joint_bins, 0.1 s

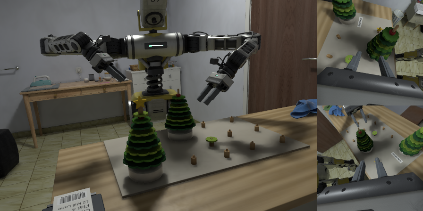R joints 109 76 -106 119 -56 54 -43, 403 -188 276, 19 68 -71, 97 -26 0, 29. L joints 86 56 -100 100 -57 46 -57, 464 126 168, 8 -70 -70, -99 -12 1, 51. Torso joints 422. Base. Camera 1312 -174 377, -96 13 -24, 15 99 -6

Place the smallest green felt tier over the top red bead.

128 128 128 128 128 128 128 68 119 118 131 107 134 132 113 119 128 128 128 128
